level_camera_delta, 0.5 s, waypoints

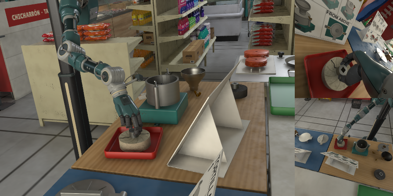R -100 521 1038, 0 100 0, 47 0 -88, 30, tips 13 23 125, 24 67 126, 7 69 126, -10 43 56, -22 42 51. Base. Camera 588, -3 36 93, 100 9 0

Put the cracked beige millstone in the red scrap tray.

R500469501500500500518t501490500i500512500m499512499r500498504l500499503 B500500500
